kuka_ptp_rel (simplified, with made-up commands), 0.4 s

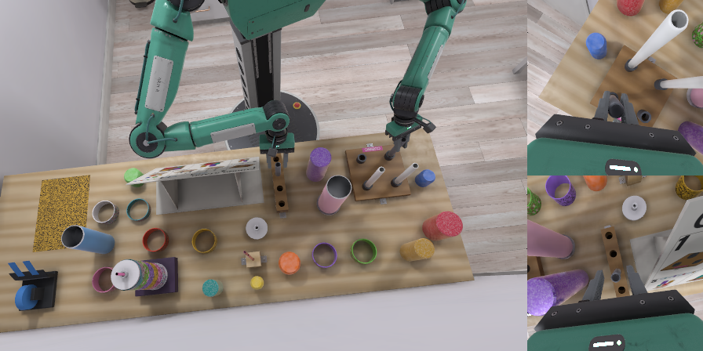R joints 45 41 -82 123 -152 94 101, 450 -161 949, 35 -14 -93, -36 -93 0, 43. L joints 32 49 -59 108 -148 71 58, 558 274 914, 40 2 -92, 6 -100 1, 20. Torso joints 820. Base. Camera 811 -320 1975, -31 9 -95, 40 92 -4

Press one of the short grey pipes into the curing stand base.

R: PTP_REL {A1 0.02, A2 0.03, A3 0.03, A4 0.02, A5 0.05, A6 0.01, A7 -0.02}
R: GRIP(43.7)
L: PTP_REL {A1 -0.52, A2 -0.50, A3 -0.26, A4 -1.18, A5 -0.67, A6 -1.03, A7 -0.10}
L: GRIP(0.0)
